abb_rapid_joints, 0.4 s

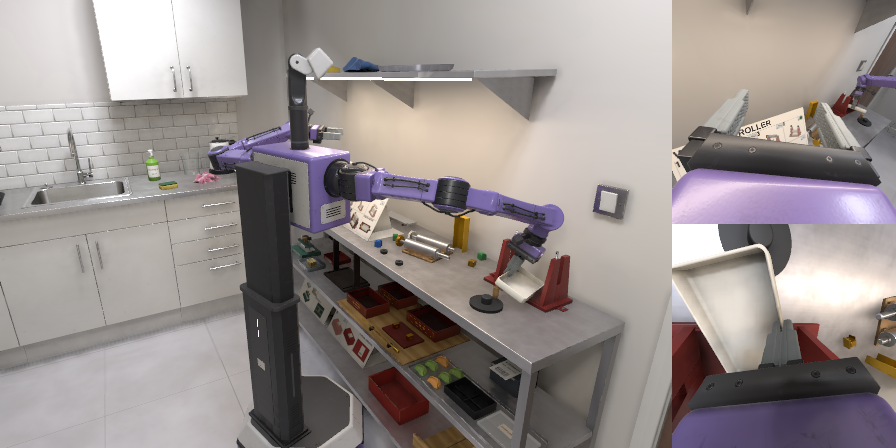R joints 95 76 61 55 86 109 115, 412 -602 78, -16 36 -92, -2 93 37, 2. L joints 114 104 84 131 -27 -34 139, 463 249 435, 65 -76 -7, -76 -64 -7, 94. Torso joints 819. Base. Camera -835 -1153 691, 63 70 -33, 74 -68 -2
T_ROB_R: MoveAbsJ [95.1,76.1,61.3,55.0,85.7,108.8,115.5], vmax, fine, tool0;
T_ROB_R: g_MoveTo 2.1;
T_ROB_L: MoveAbsJ [113.7,104.3,83.6,131.4,-26.7,-33.8,139.3], vmax, fine, tool0;
T_ROB_L: g_MoveTo 94.0;
Set_torso [818.5];
Set_base [0.0,0.0,0.0];

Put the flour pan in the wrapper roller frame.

T_ROB_R: MoveAbsJ [99.1,77.3,61.1,56.3,81.7,112.9,114.9], vmax, fine, tool0;
T_ROB_R: g_MoveTo 0.0;
T_ROB_L: MoveAbsJ [113.7,104.3,83.6,131.4,-26.8,-33.7,139.4], vmax, fine, tool0;
